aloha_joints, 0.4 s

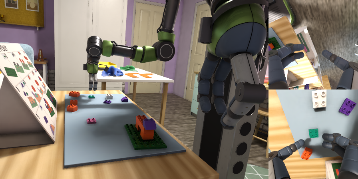R joints 6 0 97 -40 -92 -96, 482 -330 53, 0 0 -100, 4 100 0, 42, tips 0 -30 129, 12 30 130, -12 29 130. L joints 33 -3 123 -19 -84 -153, 416 470 191, 1 1 -100, 43 90 1, 43, tips 0 31 129, 12 -30 131, -12 -30 130. Torso joints 652. Base. Camera 617 661 278, -35 -91 -21, -94 34 7
[0.582, -0.047, 2.152, -0.333, -1.462, -2.669, 0.34, 0.000, 0.031, 0.129, 0.012, -0.030, 0.131, -0.012, -0.030, 0.130, 0.102, 0.006, 1.689, -0.692, -1.607, -1.683, 0.33, 0.000, -0.030, 0.129, 0.012, 0.030, 0.130, -0.012, 0.029, 0.130, 0.652, 0.000, 0.000, 0.000]

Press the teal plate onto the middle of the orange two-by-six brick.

[0.582, -0.047, 2.152, -0.333, -1.463, -2.668, 0.34, 0.000, 0.031, 0.129, 0.012, -0.030, 0.131, -0.012, -0.030, 0.130, 0.099, 0.005, 1.683, -0.693, -1.604, -1.675, 0.34, 0.000, -0.030, 0.129, 0.012, 0.029, 0.130, -0.012, 0.029, 0.130, 0.652, 0.000, 0.000, 0.000]
